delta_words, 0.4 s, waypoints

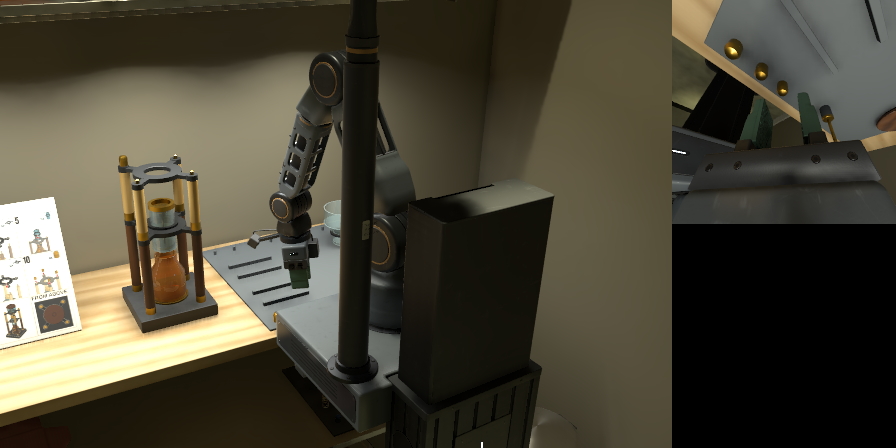R -68 790 1446, 12 99 -1, 6 0 100, 33. Base. Camera 880, 1 41 91, 100 -2 0

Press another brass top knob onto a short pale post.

R right 28 down 49 near 4 ccw 2 tipright 2 B500500500
